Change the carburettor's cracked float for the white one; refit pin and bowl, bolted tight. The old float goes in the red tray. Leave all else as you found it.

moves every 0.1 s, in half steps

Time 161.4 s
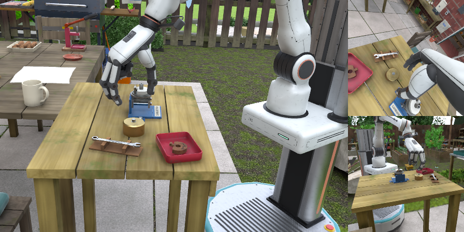C524 R474595497509599508413512453083t522515677i534620678m509619678r486557594l470555585e585499554

R511558465483478520500t500502500i500498500m500498500r500500499l501500500
R508542480487486514500t500495500m500501501r500500501l500500501
R503522492490494507500t499491500m500503501
hold
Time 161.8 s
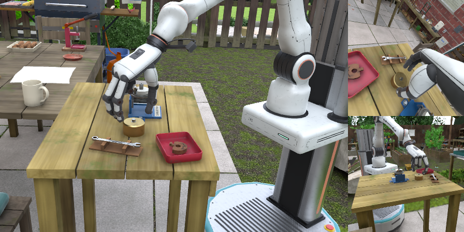C524 R475605491498600500419498442080t522516677i534617678m509618678r486557594l470556584e586499554

R501502502498500501500
R501498502
hold
hold
R501504502
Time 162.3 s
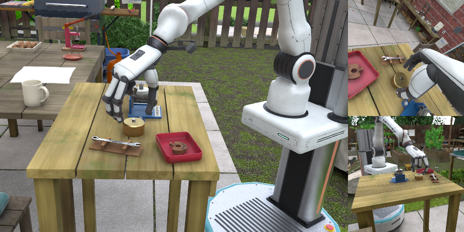C524 R475605491498600499419498442081t521515676i534618678m509618678r486557594l470556585e586499554

R501510502
R501520502
R500526500
R502530499
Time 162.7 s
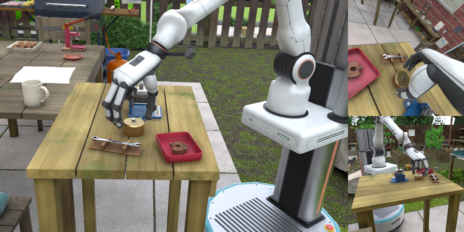C524 R475609491498600499419498442081t521515676i534618678m509618678r486557594l470556585e584500553

R503528501
R501520502
R501512502
hold
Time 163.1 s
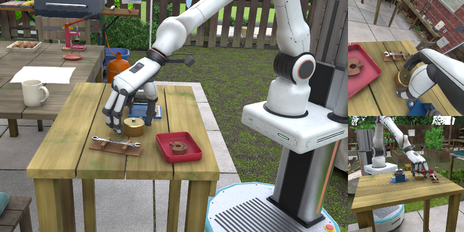C524 R475615491498600499419498442081t521515676i534618678m509618678r486557594l470556585e582501552

hold
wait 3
R504498503
hold
hold
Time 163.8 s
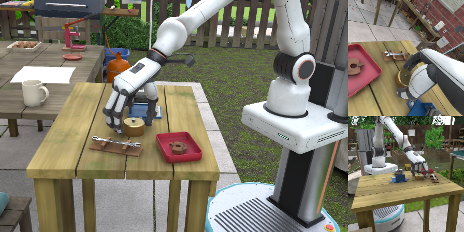C524 R475615491498600499419498442081t521515676i534618678m509618678r486557594l470556585e583500553

hold
Rt500506500i500495500m500495500
hold
Rt500506500i500495500m500495500
Rt500504500i500495500m500495500
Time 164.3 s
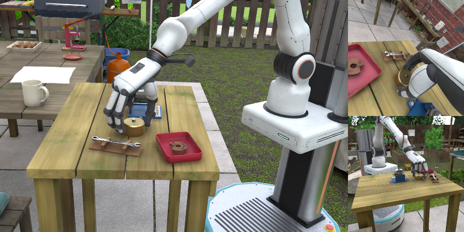C524 R475615491498600499419498442071t521521676i534613678m509613678r486557594l470556585e583500553

Rt500504500i500495500m500495500
Ri500495500m500495500
Rt500504500i500495500m500495500
Ri500495500m500495500
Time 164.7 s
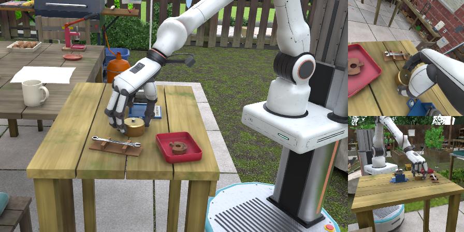C524 R475615491498600499419498442061t521524677i534606678m509607678r486557594l470556585e583500553

Rt500499500i500494500m500499500
Rt500506500i500497500m500497499r500500499l500500499
Rt501515498i499495499m500494498r500500496l501500496
Rt502523496i499493498m500491497
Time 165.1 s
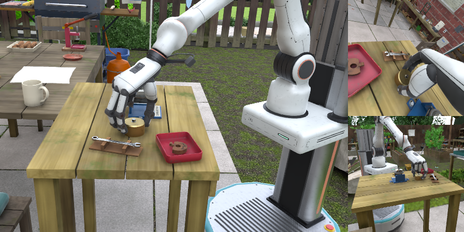C524 R475615491498600499419498442058t521525677i534605678m509605678r486557591l470556582e583500553

Rt502520496i499491498r500500496l501501496
Rt501521496i499489498m500489497r500500496l501501496
Rt501520497i499488498r500500496
Rr500501496l501501497
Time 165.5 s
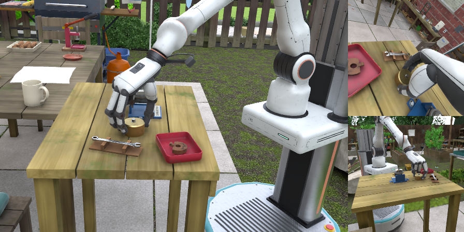C524 R475615491498600499419498442057t522526676i534605678m509605678r486557587l470557578e583500553

Rr500501496l500501497
hold
Rr499501496l500501497
R501494502
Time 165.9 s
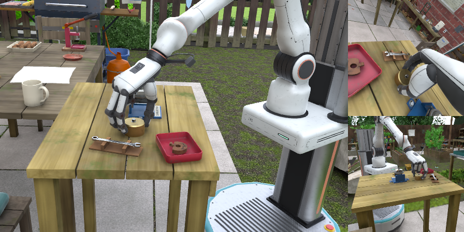C524 R475615491498600499419498442057t522526677i534604678m509605678r486558582l470558574e583500553

R501490502
R502474508t501521496r500502498l500501498
R503452519
R503430532
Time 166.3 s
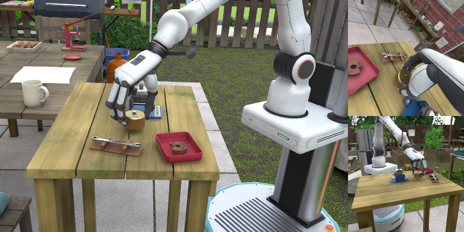C524 R476607493497600499419497442057t521526676i534604678m509605678r486560580l469559572e585499554

R502418546
R503414557
R505412561
R506426571
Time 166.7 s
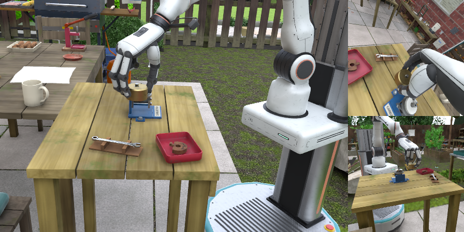C524 R476589506497600499419497442057t521526676i534604678m509605678r486560580l469559572e594496560

R506450585
R507476596
R505492601
R506512580
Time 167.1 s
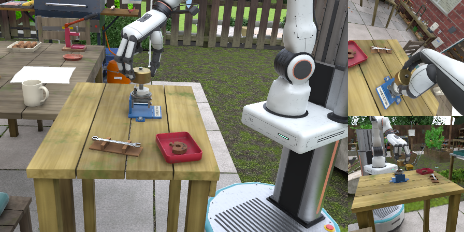C524 R477585526497600499419497442057t521526676i534604678m509605678r486560580l469559572e601494565

R502532544
R502536512
R502524504
R503512501
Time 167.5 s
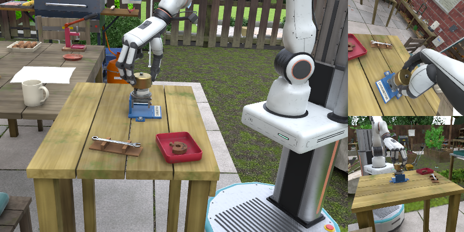C524 R478591529498600499419498442057t521526676i534604678m509605678r486560580l469559572e600494565

hold
hold
R501498502
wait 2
Rt502521496m500490498r499501499
hold
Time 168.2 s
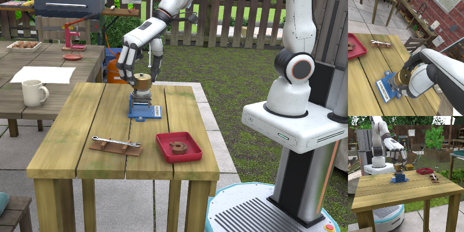C524 R478591529498600499419498442057t521526676i534604678m509605678r486560579l469559572e600495565

hold
R501500502
R501504502
R503508501
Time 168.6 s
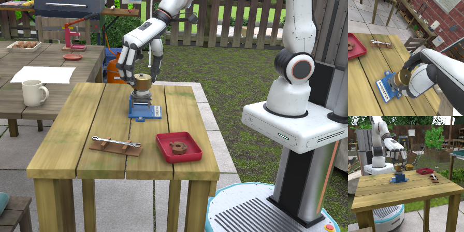C524 R478592529498600499419498442057t521526676i534604678m509605678r485560579l469559572e600495565

R503510501
R502512499
R500512500
R503510501
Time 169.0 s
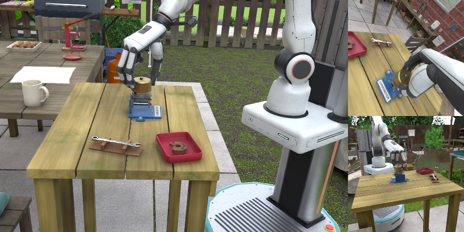C524 R478595529498600499419498442057t521526676i534604678m509605678r485560579l469559572e599495565

R503506501
hold
hold
R501498502
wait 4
R500498500
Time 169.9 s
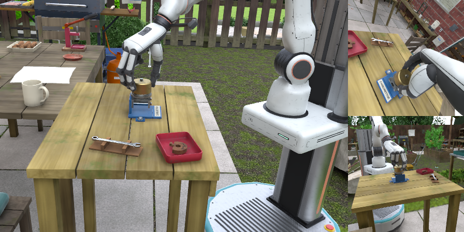C524 R478595529498600499419498442057t522526676i534604678m509605678r485560579l469559572e598495565

Rt503521496i498489498r500501500
R502500499
R503504501
R503506501
